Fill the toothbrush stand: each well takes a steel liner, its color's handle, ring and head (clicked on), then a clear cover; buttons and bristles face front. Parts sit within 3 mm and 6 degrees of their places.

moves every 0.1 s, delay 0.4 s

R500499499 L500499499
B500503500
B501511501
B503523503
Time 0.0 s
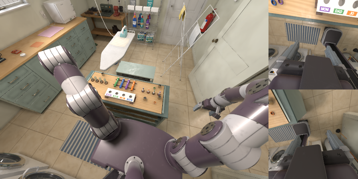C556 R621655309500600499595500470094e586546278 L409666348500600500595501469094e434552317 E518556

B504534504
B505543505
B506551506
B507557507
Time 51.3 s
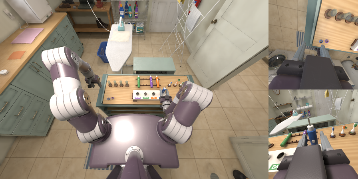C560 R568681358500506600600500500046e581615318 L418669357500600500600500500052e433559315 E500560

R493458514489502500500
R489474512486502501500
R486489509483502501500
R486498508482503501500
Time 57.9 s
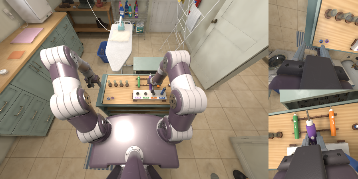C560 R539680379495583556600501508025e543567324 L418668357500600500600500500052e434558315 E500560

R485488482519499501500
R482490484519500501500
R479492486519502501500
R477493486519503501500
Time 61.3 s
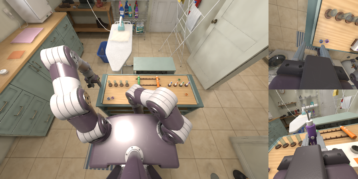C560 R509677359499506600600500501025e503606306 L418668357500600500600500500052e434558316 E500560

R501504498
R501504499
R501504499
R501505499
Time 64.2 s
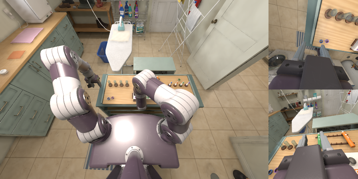C560 R509659365491522597600498510046e512581308 L418668357500600500600500500052e434558316 E500560

R502504507484492497500
R503506508483494497500
R503508510482496497500
R503510512482497496500
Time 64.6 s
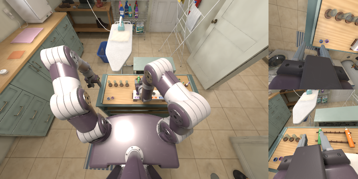C560 R509660369480545587597497523046e523567310 L418668357500600500600500500052e434558316 E500560

R503512514482499495500
R503513515482501495500
R503514515482502495500
R502514515482502494500
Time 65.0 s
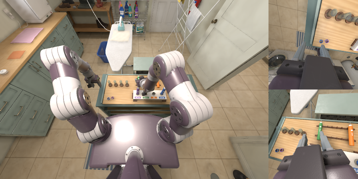C560 R510662372476564573595500531046e530559312 L418668357500600501600500500052e434558316 E500560

R503514515483503494500
R503515515483504495500
R503517516484505496500
R503519516484507497500
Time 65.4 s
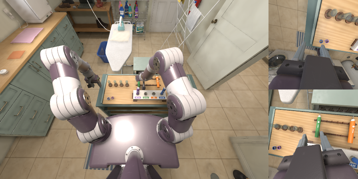C560 R511669379482583553595501531046e531560317 L418668357500600501600500500052e434558316 E500560

R503521517485509498500
R503522518487510498500
R502523518488511498500
R502523517488512498500
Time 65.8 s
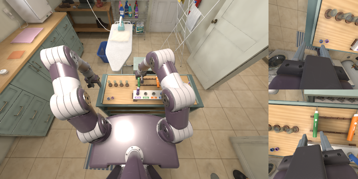C560 R512677388493596527597501524046e529568327 L418668357500600501600500500052e434558315 E500560

R502521512491509499500
R502519506496505500500e500528511 Le500501500
R501513501
hold
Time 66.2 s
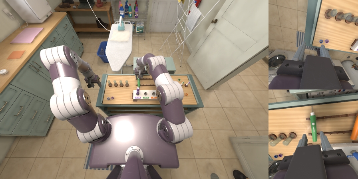C560 R513686395498600509600501510046e528586337 L418668357500600501600500500052e434558315 E500560

hold
R501499499
R501500499500500500500
R501503499
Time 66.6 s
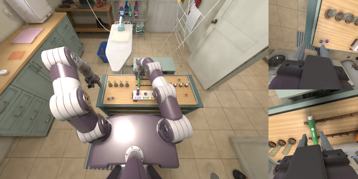C560 R514696399500600500600500500046e528601342 L418669357500600500600500500052e434559315 E500560

R501508500
R501517500
R502526499
R502526498
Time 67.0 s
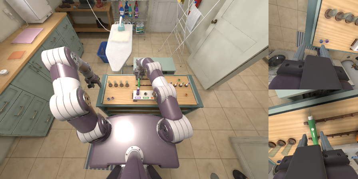C560 R514696399500600500600500500046e528601343 L418669357500600500600500500052e434559315 E500560

R501519499
R500510499
R500503499
R501500499
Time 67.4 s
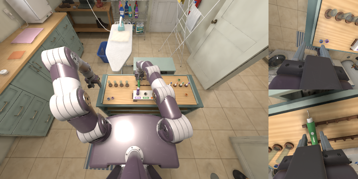C560 R514705399500600500600500500046e528608343 L418669357500600501600500500052e434559315 E500560

hold
R501499498500500500474
hold
hold
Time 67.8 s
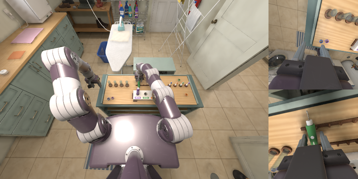C560 R514709400500600500600500500046e528614343 L418669357500600501600500500052e434559315 E500560

R501499499
hold
hold
R501491499
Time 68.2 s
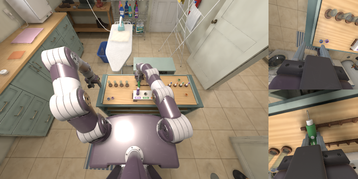C560 R514709400500600500600500500025e528614343 L418669357500600500600500500052e434559315 E500560

R501482498501500500500
R502470495504497501500
R502460492508493501500
R503456489511490501500
R503458487512489501500
R504463485513490502500
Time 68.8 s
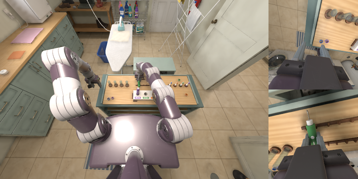C560 R514706399500600501600500500025e528610343 L418669357500600500600500500052e434559315 E500560

R504468484515491502500
R504474482516494503500
R504479480516496503500
R504484478516498504500
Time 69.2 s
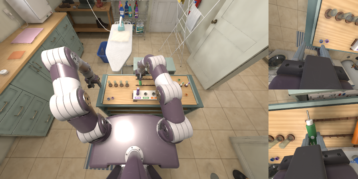C560 R515689396497599517599501514025e529583338 L418669357500600500600500500052e434559315 E500560

R503488477517499504500e504487481
R503489477517499504500e503494483 Le500500501
R504489477517499504500
R504489478518500505500
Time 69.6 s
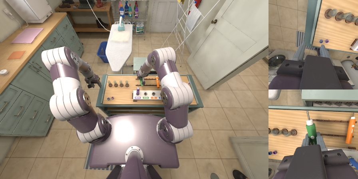C560 R516677388490591540597500525025e531567328 L418669357500600500600500500052e434559315 E500560

R505491480518501504500
R506492482518502503500
R507493483518503503500
R508494486517504503500
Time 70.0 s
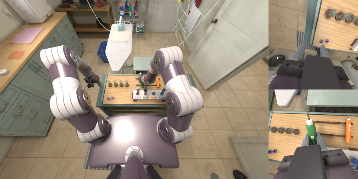C560 R517671379484579559597500526025e532561320 L418668357500600501600500500052e434557315 E500560

R509495488517506503500
R510496489517507503500
R511496490517507502500
R510496489517507502500
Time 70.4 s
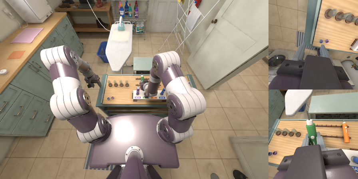C560 R519668371481559578597499524025e531566319 L418668357500600500600500500052e434558316 E500560

R510497489517507502500
R510498489517506502500
R510502489517506502500e492538491 Le500500501
R509512490514505502500
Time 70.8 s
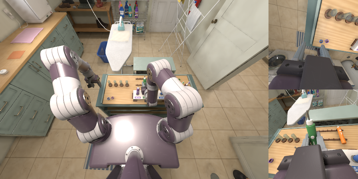C560 R523665365487534593599498514025e527578320 L418668357500600500600500500052e434558316 E500560

R506522492509503502500
R504523495504502501500e503529487 Le500500502
R502518498
R501509498
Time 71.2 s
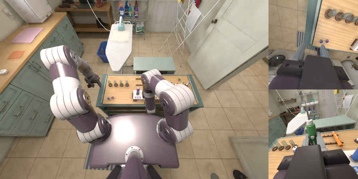C560 R527664361496509600600499504025e522593318 L418668357500600500600500500052e434557316 E500560

hold
hold
R500500499
hold
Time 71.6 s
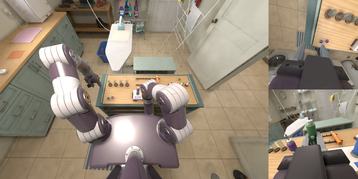C560 R529673359499500600600500501025e522607314 L418667357500600500600500500052e434556316 E500560

hold
R501501498
R500502498
R500503498
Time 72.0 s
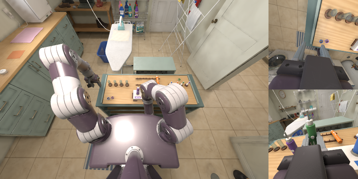C560 R529673359499501600600500501025e521607314 L418667357500600500600500500052e434556316 E500560

R501504499
R501504499
R501504499
R501504499
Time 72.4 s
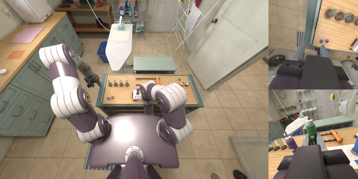C560 R529674359499501600600500501025e521608314 L418667357500600500600500500052e434556316 E500560

R501504499
R500504498
R500504499
R501504499
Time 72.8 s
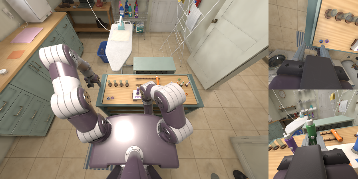C560 R529677359499501600600500501025e521610314 L418667357500600500600500500052e434556316 E500560

R501505499
R501504499
R501504499
R501504499
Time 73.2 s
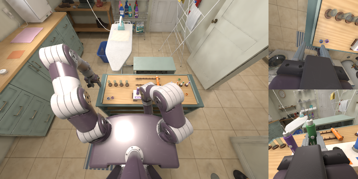C560 R529679359499501600600500501025e521612314 L418667357500600501600500500052e434556316 E500560

R501504499
R501504499
R500504499
R500504498
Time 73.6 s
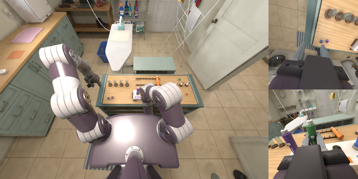C560 R529681359499501600600500501025e521615314 L418667357500600500600500500052e434556316 E500560

R501504498
R501502499
hold
hold
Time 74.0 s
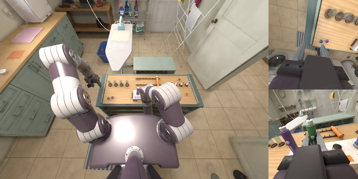C560 R529683359499501600600500501025e521617314 L418667357500600500600500500052e434556316 E500560

R501499499
hold
hold
hold
R501500499501500500521
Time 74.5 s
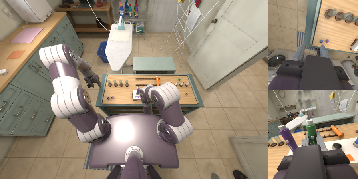C560 R529684359499500600600500501025e521618314 L418667357500600501600500500052e434557316 E500560

hold
hold
hold
hold
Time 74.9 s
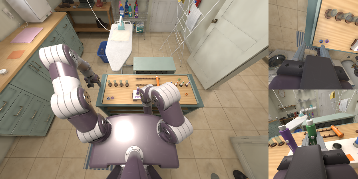C560 R529684358499501600600500501025e521618314 L418667357500600500600500500052e434556316 E500560

hold
R500498499
R500492499
R501485499e504484495 Le500500499
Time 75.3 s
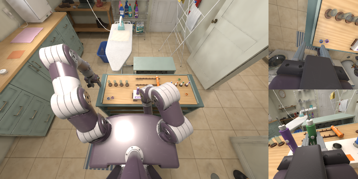C560 R529684359499500600600500501040e521618314 L418667357500600500600500500052e434557316 E500560

R501472501499500500500
R501459505498500500500
R501452510496501501500
R503452514493501501500
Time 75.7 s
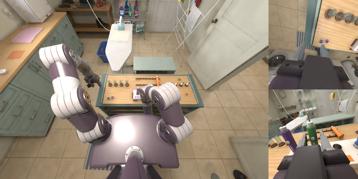C560 R529682358499500600600500501046e521617314 L418667357500600500600500500052e434557316 E500560

R510460515489501500500
R518471513486502500500
R524485511484502501500
R527497508482502501500
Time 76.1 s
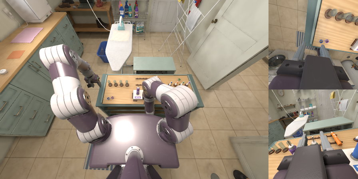C560 R529665362500506600600500500046e523598313 L418667357500600500600500500052e434557316 E500560

R528503506482502501500
R528503505482502501500e525471498 Le500500499
R526504506482502500500e522474497 Le500500499
R523506507481502501500
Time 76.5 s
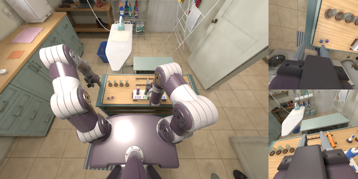C560 R535655367501525597600501499046e534572311 L418667357500600500600500500052e434557316 E500560

R520509509481502501500
R517510510482502501500
R514512512482502501500
R512514514481502502500
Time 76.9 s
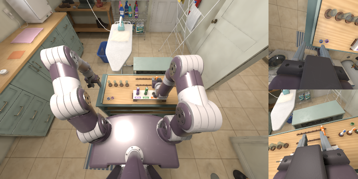C560 R548658370503554584600501496046e546560309 L418668357500600500600500500052e434558316 E500560

R510515514481502502500
R509514514482502501500
R506511511486501501500
R504507507490501501500
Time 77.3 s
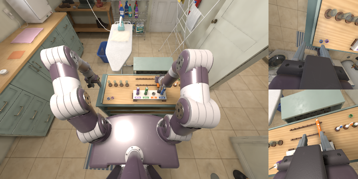C560 R555663375504573569600501493046e551556311 L418668357500600501600500500052e434558316 E500560

R504505506493501501500
R506505506494501500500
R506506505493500500500
R505511508490499502500
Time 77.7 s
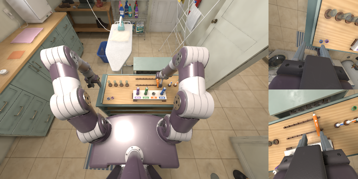C560 R559670382504589546600501491046e553559318 L418668357500600501600500500052e434558315 E500560

R505518514486498502500
R507523518483497501500
R508526519483496501500
R507528519484495501500
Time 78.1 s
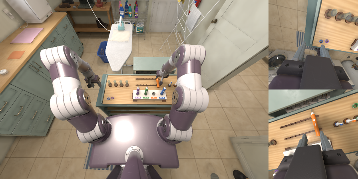C560 R561673385504594535599499490046e554561324 L418668357500600501600500500052e434558315 E500560

R507529518484495501500
R506525513488496501500
R503521506495498500500
R501513501499499500500
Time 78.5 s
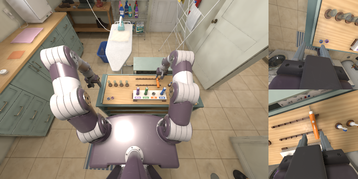C560 R564683393501599510600500495046e556576335 L418668357500600501600500500052e434558315 E500560

R500504499
hold
hold
R500500499 Le498498505
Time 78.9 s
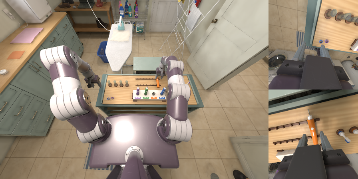C560 R566693398500600495600500499046e558598343 L418668357500600501600500500052e434558315 E500560

R500505499
R500512499
R500522498
R500527498
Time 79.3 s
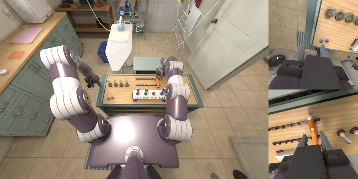C560 R566695398500600495600500500046e558600344 L418668357500600500600500500052e434558315 E500560

R500524498
R500515499
R500507499
R500502498500499499500
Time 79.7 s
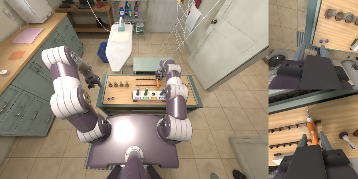C560 R566704398500600495600500500046e558606344 L418670357500600500600500500052e433559316 E500560

R500499499
hold
hold
R500499499501500500474
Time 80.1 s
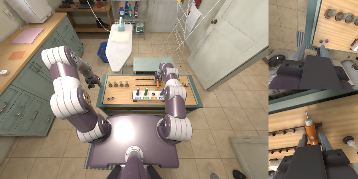C560 R566710398500600495600500500046e558614344 L418670357500600500600500500052e433559316 E500560

hold
hold
hold
hold
hold
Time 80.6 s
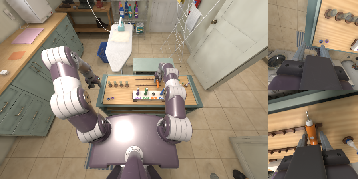C560 R566710398500600495600500501041e558614344 L418670357500600500600500500052e433559316 E500560

R500491498
R500481498
R499468497503502500500
R499456494508504500500
R498449490511505500500
R497448488513505499500
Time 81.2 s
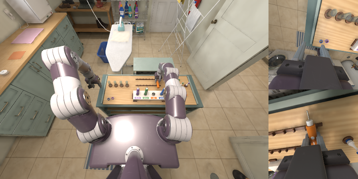C560 R566709398500600495600500501025e557612344 L418670357500600500600500500052e433559316 E500560

R497450487515505499500
R497454485515505499500
R498461483516504499500
R498469482517503499500
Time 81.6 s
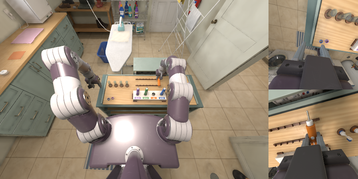C560 R565692396501600507600500496025e557588340 L418670357500600500600500500052e433559316 E500560

R498477481517502498500
R497482479517501498500
R497485478517500498500
R497486478517499498500
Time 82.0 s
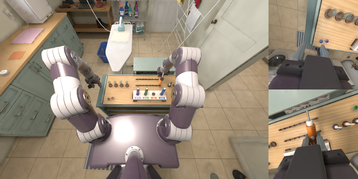C560 R564673390504595531599500489025e555565327 L418670357500600500600500500052e433559316 E500560

R496487478517499498500
R496488480517500498500
R495489482517499498500
R493490484518498498500
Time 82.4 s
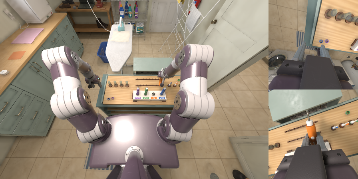C560 R562664382507583556599500487025e554556316 L418670357500600500600500500052e433559316 E500560

R491491487518498498500e496516497 Le500500501
R489493489518497498500
R488495491518497499500
R487495492518496499500
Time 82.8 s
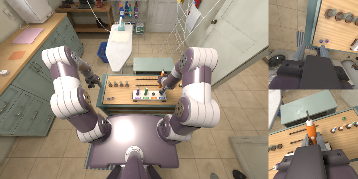C560 R560659373508565575599501489025e553555311 L418670357500600500600500500052e433559317 E500560

R487497492518496499500
R487501491518496499500
R489514489516496499500
R492529486514497499500
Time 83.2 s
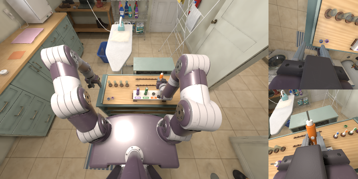C560 R555655368506543590600501493025e551562311 L418669357500600500600500500052e433558317 E500560

R496539485511498499500
R499542485507498499500
R500534489503499500500
R500522495
